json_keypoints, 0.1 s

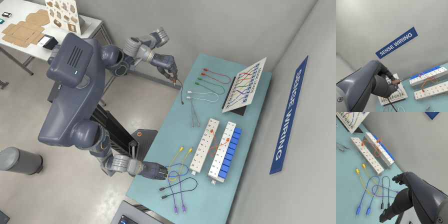R 321 -282 234, 0 0 -100, 100 0 0, 96, tips 15 -12 123, 21 106 124, 4 106 125, -13 107 122, -28 104 102. L 407 117 496, 41 -17 -89, -88 16 -44, 2, tips 17 -34 124, 16 -57 125, 6 -45 63, -10 -43 56, -22 -42 51. Base. Camera 522 -411 1222, -15 42 -89, 99 11 -12
{"right": {"points": [321.5, -281.8, 354.2, 263.2, -281.5, 234.4, 379.2, -281.6, 234.1], "thumb": [14.9, -12.0, 123.1], "index": [21.1, 105.6, 124.2], "middle": [3.9, 106.3, 125.3], "ring": [-12.5, 106.7, 121.6], "little": [-28.2, 104.3, 102.2]}, "left": {"points": [357.2, 137.8, 602.9, 397.1, 119.1, 490.7, 416.8, 115.6, 500.5], "thumb": [16.9, -33.6, 124.1], "index": [16.1, -56.7, 125.2], "middle": [6.5, -45.0, 62.9], "ring": [-9.7, -43.1, 55.7], "little": [-21.9, -41.8, 50.8]}, "base": [0.0, 0.0, 0.000]}

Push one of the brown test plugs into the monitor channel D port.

{"right": {"points": [321.3, -281.9, 354.2, 263.2, -281.7, 234.3, 379.2, -281.7, 234.1]}, "left": {"points": [357.2, 137.6, 603.0, 398.0, 118.8, 491.3, 416.0, 115.5, 500.2], "thumb": [17.8, -43.7, 121.1], "index": [17.9, -45.9, 121.3], "middle": [6.4, -45.1, 62.9], "ring": [-9.8, -43.3, 55.5], "little": [-21.4, -41.3, 51.7]}}
